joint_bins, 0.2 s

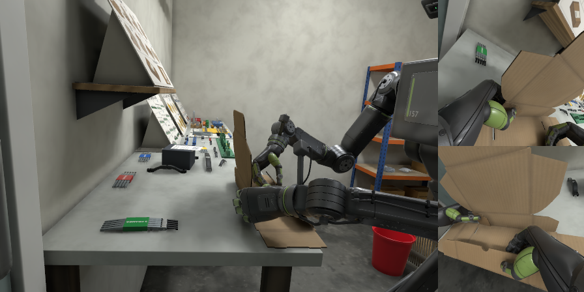R joints 23 13 -15 99 44 -78 41, 504 -54 881, -19 69 -69, 97 3 -24, 21, tips 17 24 125, 21 60 125, 4 60 126, -12 52 120, -24 54 108. L joints 33 28 -33 76 90 -38 31, 594 85 899, -1 -95 -31, -98 -4 17, 1, tips 15 -43 120, 19 -58 124, 4 -59 125, -12 -61 121, -27 -61 109. Torso joints 435. Base. Camera 722 729 1144, -7 -98 -19, -100 6 5

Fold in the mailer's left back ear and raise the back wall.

127 128 128 130 127 128 129 47 128 128 128 128 128 128 128 128 128 128 128 128 128 128 128 126 128 129 130 128 129 126 0 128 128 128 128 128 128 128 128 128 128 128 128 128 128 128 128 128 128 128
